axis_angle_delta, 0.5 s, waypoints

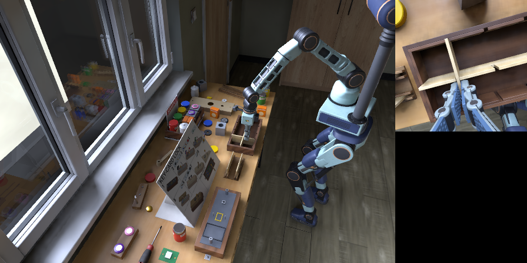R 385 393 69, 0 -1 -100, 30 -95 1, 4. Base. Camera -166 1540 1214, 46 -59 -66, -80 -59 -3

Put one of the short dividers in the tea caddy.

position: 0.0 0.0 -0.1; rotation: -0.60 -0.29 -0.75 0.1; gripper: 1.9
